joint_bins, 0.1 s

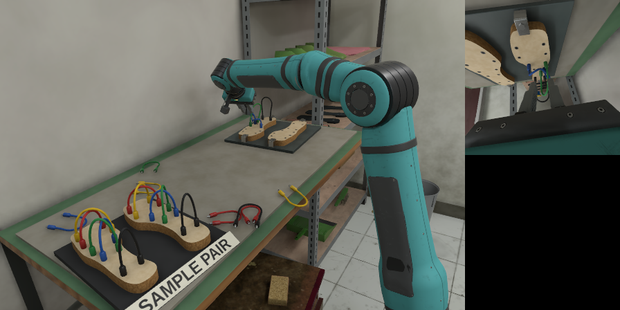R joints 19 12 85 -42 65 72, 766 -384 128, 12 -68 -72, 98 19 -1, 22. Camera 47 670 490, 56 -73 -39, -81 -58 -6

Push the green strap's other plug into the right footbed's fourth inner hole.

134 122 134 142 112 99 51
